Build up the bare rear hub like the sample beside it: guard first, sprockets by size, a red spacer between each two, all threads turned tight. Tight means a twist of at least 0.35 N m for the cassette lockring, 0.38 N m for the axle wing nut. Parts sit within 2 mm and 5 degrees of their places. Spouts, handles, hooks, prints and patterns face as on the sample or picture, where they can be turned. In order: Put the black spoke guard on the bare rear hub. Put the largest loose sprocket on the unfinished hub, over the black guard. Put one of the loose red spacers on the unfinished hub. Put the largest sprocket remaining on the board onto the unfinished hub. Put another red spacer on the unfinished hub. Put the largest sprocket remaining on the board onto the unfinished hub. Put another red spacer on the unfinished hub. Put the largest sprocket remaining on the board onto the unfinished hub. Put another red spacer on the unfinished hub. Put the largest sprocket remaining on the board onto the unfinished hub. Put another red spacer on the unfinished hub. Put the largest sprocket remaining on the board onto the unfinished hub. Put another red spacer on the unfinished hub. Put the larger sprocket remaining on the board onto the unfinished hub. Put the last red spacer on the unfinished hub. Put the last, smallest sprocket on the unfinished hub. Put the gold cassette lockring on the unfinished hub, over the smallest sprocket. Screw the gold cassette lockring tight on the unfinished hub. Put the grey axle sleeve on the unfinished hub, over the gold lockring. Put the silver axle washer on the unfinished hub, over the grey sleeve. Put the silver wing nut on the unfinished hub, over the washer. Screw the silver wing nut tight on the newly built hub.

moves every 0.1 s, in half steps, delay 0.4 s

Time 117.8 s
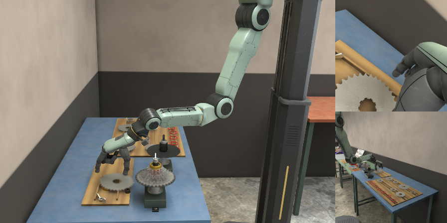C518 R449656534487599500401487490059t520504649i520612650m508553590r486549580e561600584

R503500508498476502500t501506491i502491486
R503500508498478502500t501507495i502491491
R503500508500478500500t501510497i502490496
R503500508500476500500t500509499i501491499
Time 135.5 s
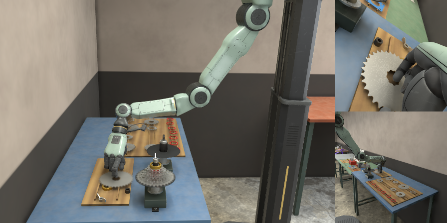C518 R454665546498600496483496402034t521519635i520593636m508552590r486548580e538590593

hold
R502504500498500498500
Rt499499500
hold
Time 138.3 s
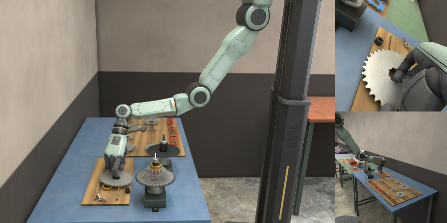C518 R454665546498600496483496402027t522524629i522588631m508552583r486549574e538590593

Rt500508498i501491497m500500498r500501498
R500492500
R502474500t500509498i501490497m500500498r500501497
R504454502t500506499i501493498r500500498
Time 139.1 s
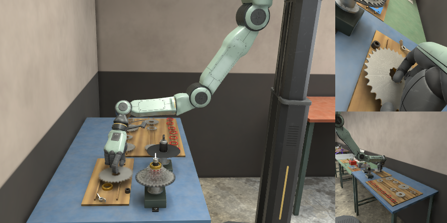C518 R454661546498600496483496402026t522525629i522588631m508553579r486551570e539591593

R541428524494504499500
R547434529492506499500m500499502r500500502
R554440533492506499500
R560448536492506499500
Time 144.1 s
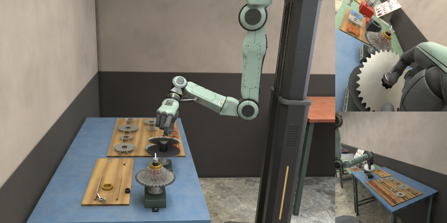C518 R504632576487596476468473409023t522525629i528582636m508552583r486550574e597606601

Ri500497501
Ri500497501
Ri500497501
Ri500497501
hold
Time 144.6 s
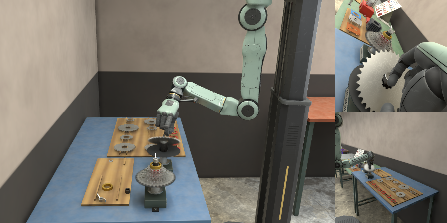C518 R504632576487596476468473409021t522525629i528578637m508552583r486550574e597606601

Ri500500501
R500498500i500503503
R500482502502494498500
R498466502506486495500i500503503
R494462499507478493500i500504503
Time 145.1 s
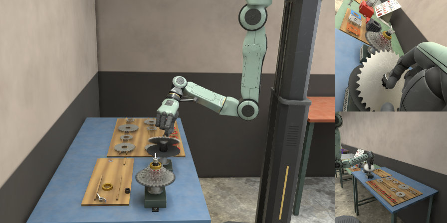C518 R504632576487596476468473409019t522525629i528573639m508552583r486550574e597606601

R487466493509470491500
R482470484511468491500i500504503
R482474480509470491500i500504503
R489486487505482493500i500504503
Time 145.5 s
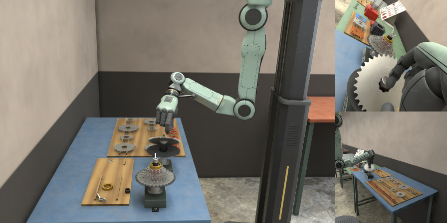C518 R504627576490597478474476406021t522525629i528577643m508552583r486550574e593606602

R496496496502494498500i500505502
Ri500505502
R502498500i500505502
hold
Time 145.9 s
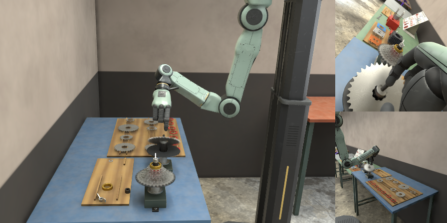C518 R500621573500599484494484401024t522525629i528583647m508552583r486550574e576605604

Rt500498505i500507502m500499505
Rt502489514i501515502m499500524r500500501
Rt499478519i502528501m498530556r500499503
Rt494472514i503528498m499560559r500499505
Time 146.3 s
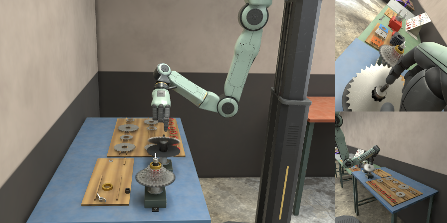C518 R501621573501599484495484401027t522525629i528589650m508552583r486550574e574605604

Rt496476505i502516498m501570538r500499505
Rt501485499i501508498
Rt501492498m501522500
hold
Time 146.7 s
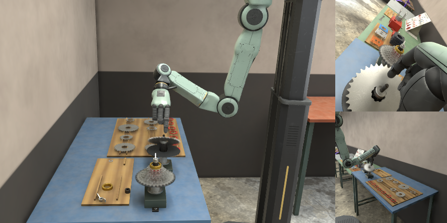C518 R500621573501599484495484401060t522508647i529613652m506563627r486549576e574605604

hold
R500506500t500506501i500498500m500497500
R500510500t500509501i500495500m500493500
R500512498t500508501i500492500m500490500
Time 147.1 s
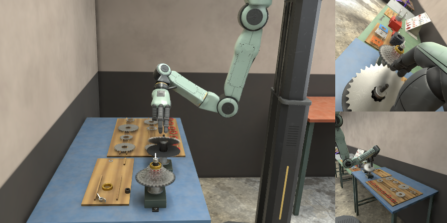C518 R500621573501599484495484401115t520488648i531625649m508624650r486548580e574605604

R500512498t500505500i500499499m500494500
R502512498m500495500
R502510498i500500499
R500506500t500503500i500499500
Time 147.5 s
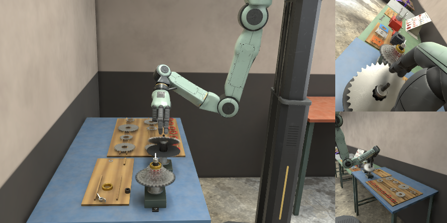C518 R500623573501599484495484401105t520495649i530617652m508621650r486548580e574605604

Rt500509501i500496500m500496500r500500498
Rt499500500i500498500m501500500r501500500
Rr500500501
R500500500r500500501
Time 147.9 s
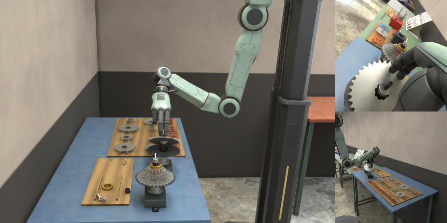C518 R501625572501599484495484401098t520498649i530616650m508615650r486548580e576605603

R500506500t500495500i500503500m500503500
R500512502
R500510502
R500508500
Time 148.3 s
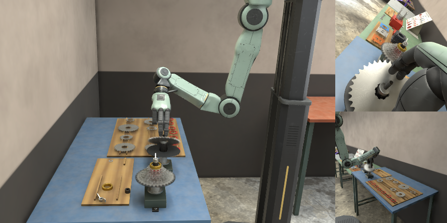C518 R501625572501599484495484401095t519500649i530614650m508614650r487548580e576605604

R500508500
R502508500
R502508500
R500506500
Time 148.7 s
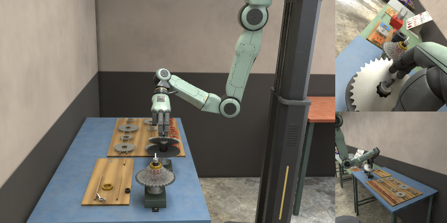C518 R500627573501599484495484401102t519495649i530617650m508616650r487548580e576605604

R500504500
R500504500
R500506500
R500506500
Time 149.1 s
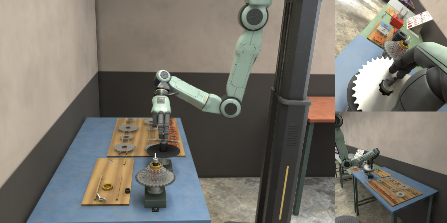C518 R501629573501599484495484401102t519495649i530617650m508617650r487548580e577605603

R500504500m500500501
hold
R500502500m499500501
R500504500
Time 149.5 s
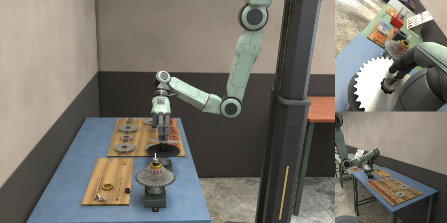C518 R501630573501599484495484401102t519495649i530617650m508617649r487548580e577605603

hold
hold
Rm500499500
Rm500499499
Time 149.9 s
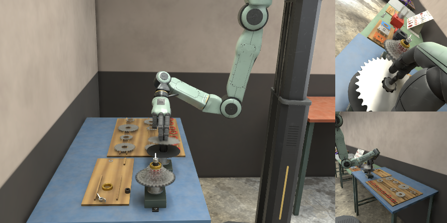C518 R501630573501599484495484401103t519495649i530617650m508617650r487548580e577605603

hold
R500500496
R499500494
R501500492m501500500
R501500492
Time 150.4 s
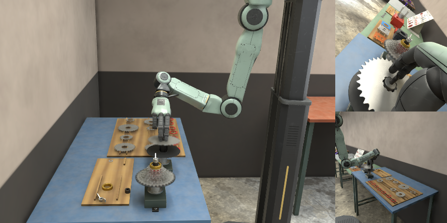C518 R501631573501599484495484401103t519495649i530617650m508617650r487548580e578605603

R501502492
R501502492
R501500492
R499500494
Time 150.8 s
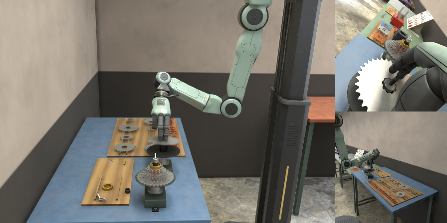C518 R501631572501599484495484401102t519495649i530617650m508616649r487548580e578605603

R500500496m500501501
hold
hold
Rm499500500
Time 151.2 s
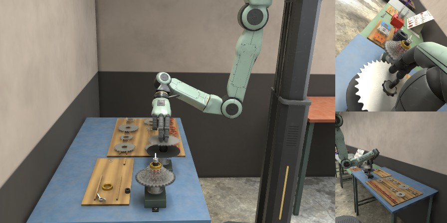C518 R501631570501599484495484401102t519495649i530617650m509616649r487548580e578605603

hold
hold
R498502498
R496502496
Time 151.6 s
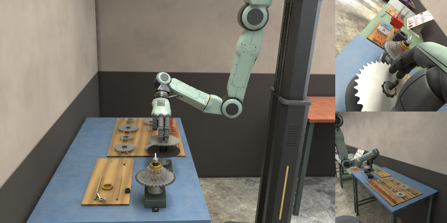C518 R501631569501599484495484401103t519495649i530617650m509617650r487548580e578605603

R494500499
R492500499t500503501i500499501m500499500r500500499
R494500499t500509501i500496501m500496500r500500497
R496500498t500514502i500493501m500493500r500500496
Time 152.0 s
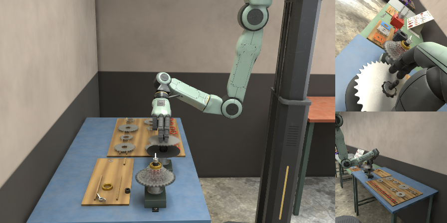C518 R501631569501599484495484401103t519495649i530617650m508617650r487548580e578605603

R498502498t500517501i500492501m500492500
R500502496t500492499i500504499m500503500r500500503
Rt500487498
Rr500500503
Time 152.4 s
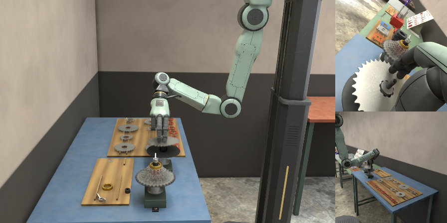C518 R499631569501599484495484401099t520498650i530616651m508616650r487548579e577605603

hold
hold
R500486500504508500500
R502472498506518499500
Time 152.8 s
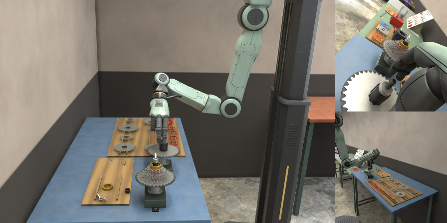C518 R499631568501599484495484401095t519500650i530615651m508614650r487548579e576605603

R502472498508524499500
R502476498510526499500
R500476498512528499500
R500476502512528499500
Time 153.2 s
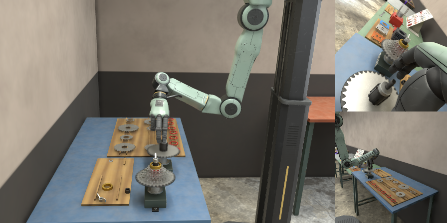C518 R499629568501599486491486401102t519496649i530617650m508616650r487548580e578605602

R505478510510528499500
R508482515510526499500
R505488512506516499500
hold
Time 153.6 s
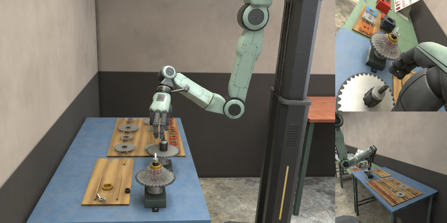C518 R499624568500600493473493404102t519496649i530617650m508616650r487548580e580606602

hold
hold
hold
R500500500
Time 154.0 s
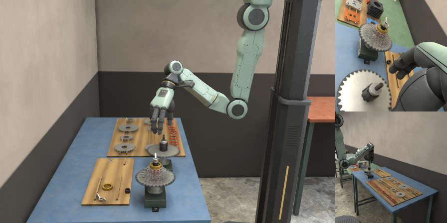C518 R500620571500600500456500410102t519496649i530617650m508616650r487548580e583606602

Rt500499500i499501500m500493499
Rt500496500i495504500m499467490
Rt500494499i492506499m499448470
Rt500493499i492506499m500448447
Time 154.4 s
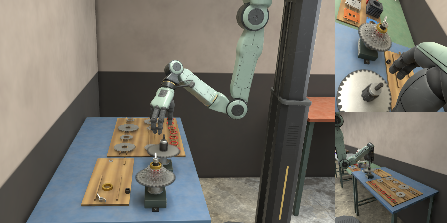C518 R500620571500600500456500410102t519496649i530617650m508616650r487548580e583606602

Ri494504499
Rm500490472
Rm501497492
Rm501500495
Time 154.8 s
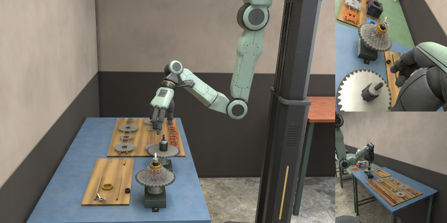C518 R500620571500600500456500410091t519492649i526621650m507582638r487548580e583606602

Rm501500497
hold
R502498504t500507501i500491502
R506494518500504498500t500511501i500487502
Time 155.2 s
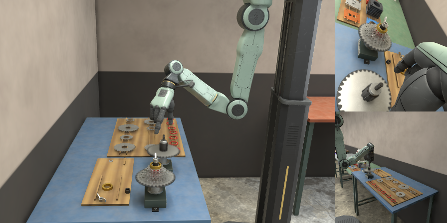C518 R500620571500600500456500410082t519487647i520625648m507552592r487548580e583606602

R511494529498508498500t500512501i500486501
R514498539498512496500t500511500i500489500
R517506549498516496500t500511500i500490500
R517516553496518496500t500510499i500490495
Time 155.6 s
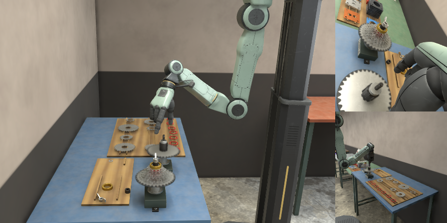C518 R500620571500600500456500410080t519489648i520623649m508553590r487548580e583606602

R518522554495520494500t500510495i500489489
R520528554495522494500t501511488i501490484
R519532552495522494500t502511483i501496491
R517536549497522494500t501506489i501498495
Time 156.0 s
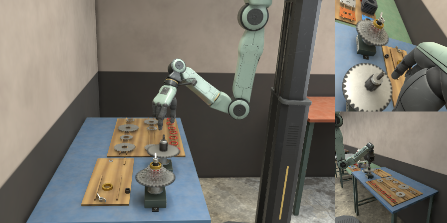C518 R503620579502600498448499415056t520504649i520606650m508553590r487548580e587606602

R515538547497522494500t499501497i501496495
R515542545495524494500t500500498i500498497
R514544541495524494500i500500499
R514546539497522494500
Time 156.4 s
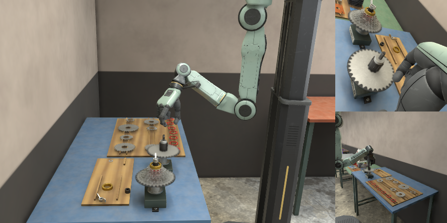C518 R508626591505600492435497424034t521519637i521592635m508553590r487548580e596606601

R514550539497522494500
R512554537498522496500
R511558531498522496500
R511558525498520496500
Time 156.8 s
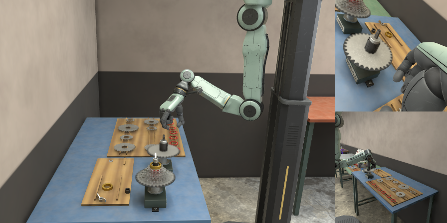C518 R511635601507599487422497438031t521521632i522590632m508553590r487548580e602606597

R508554519498516496500
R505550514498510496500
R503544510500508498500
R501536508
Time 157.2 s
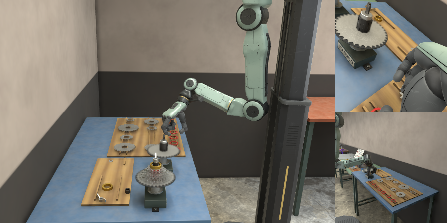C518 R514647609509598482412499452031t521521631i521591632m508553590r487548580e606605594

R502528504
hold
R500502500
hold
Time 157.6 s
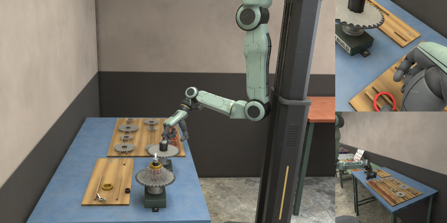C518 R515658612509597479408500461031t521521631i521591632m508553590r487548580e606605592

hold
R498512498
R498524498
R500524500
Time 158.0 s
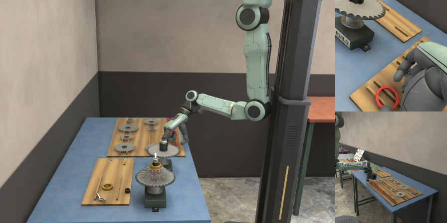C518 R516662613509597479408500461031t521521631i521591632m508552590r487548580e607605592

R500520500
R500512500
hold
hold
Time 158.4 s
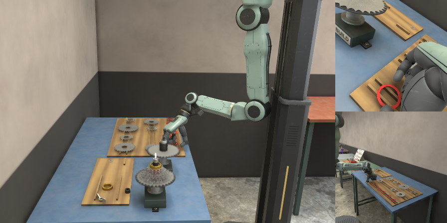C518 R515665613509597479408500461031t521521631i521591632m508553590r487548580e606605592

Rt500501498i500499498
Rt501505498i501495498
Rt501508498i501492498
Rt501509499i501496499
Ri500495500
Rt499497501i500498500m500500499r500500499
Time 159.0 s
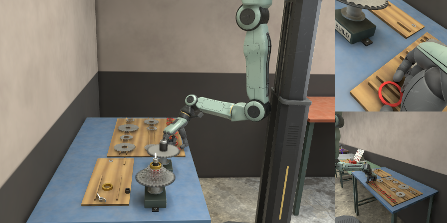C518 R515667613509597479408500461031t521522631i521590632m508553590r487548580e606605592

Rt500498500i501496499m500500496r500500496
hold
Rt501503498i501495499m500500496r500500496
R500498500t500504499m500500496r500500497
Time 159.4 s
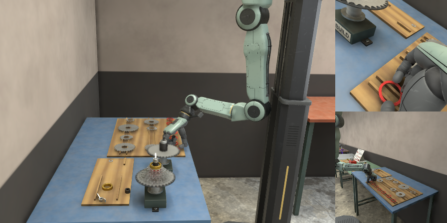C518 R515667613509597479408500461022t522528629i522586630m508552590r487548580e606605592

R500494500m500500496r500500497
R500486500m500500496r500500497
R500480500m500500496r500501497
R500486500r500501497
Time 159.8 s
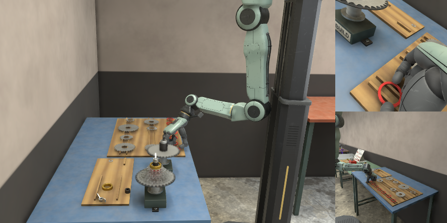C518 R515667613509597479408500461023t522526629i523583630m508553585r487548576e606605592

R500496500
Rm500501499r500501498
hold
R500496498
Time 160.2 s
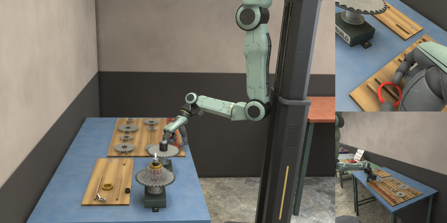C518 R515664613509597479408500461022t523527629i523584631m508553580r487549572e607605592

R498480496
R493460493
R486442481
R479432468498500502500
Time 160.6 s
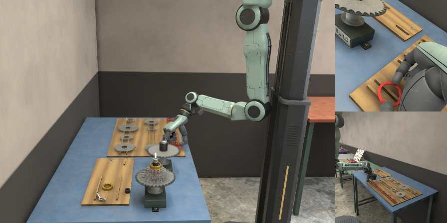C518 R515664613509597479408500461023t523527629i523584631m508554578r487550569e607605592

R473428454
R470426445
R469428437498500502500
R469434433
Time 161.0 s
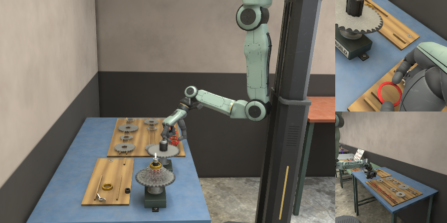C518 R513654609509597480408500461023t523527629i523584631m508554578r487550569e607605592

R471440429
R472444424498498502500
R478450418496498502500
R481458413496500502500
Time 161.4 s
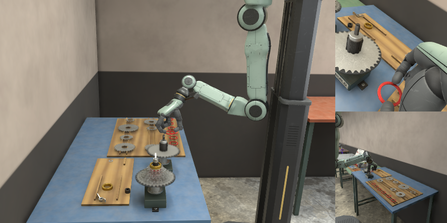C518 R506638596507598479408499461023t523527629i523584631m508554578r487550569e607605596

R489474417
R494490424498500502500
R498510446
R503526470
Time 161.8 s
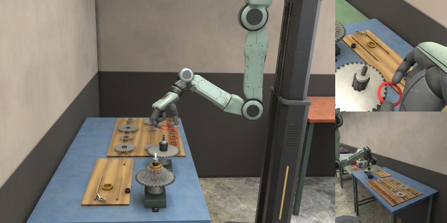C518 R501626579506598479408498461023t523527629i523584631m508554578r487550569e602606601

R503522488
hold
hold
R500514502
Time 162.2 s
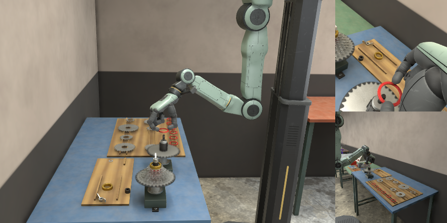C518 R499625564506598479408497461023t523527629i523584631m508554578r487550569e600606602

R500530502
R502536502
R500536500
R500534500
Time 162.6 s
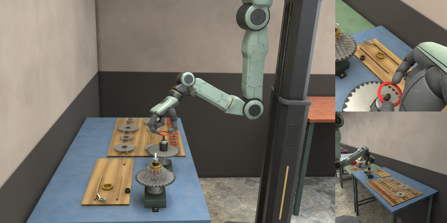C518 R500627563505597478408496461023t523527629i523584631m508554578r487550569e601606603

R500534500
R500534500498500500500
R500534500
R500532502
